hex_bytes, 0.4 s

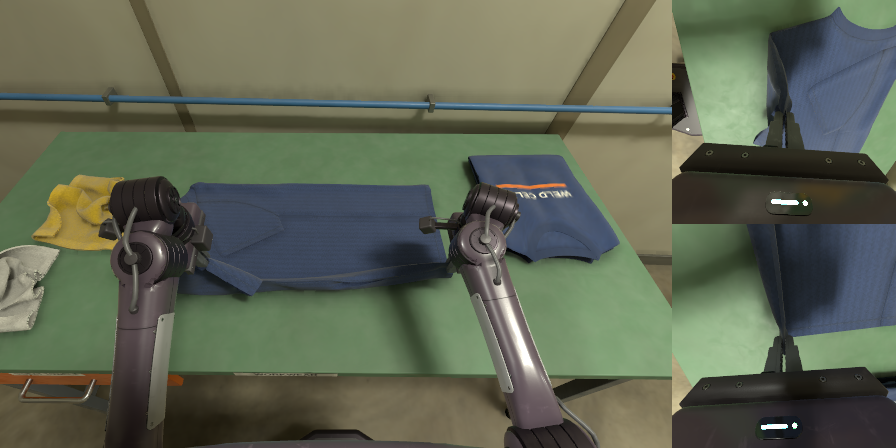R 249 613 364, 0 100 7, 0 -7 100, 4. L -256 537 333, 0 98 19, 0 -19 98, 4. Base. Head 0 52. Camera 1469, 0 79 61, 100 0 0

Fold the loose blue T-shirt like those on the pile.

8019077EB7EE800800F3A7F7ACB8337B78007FFF33800800800800800
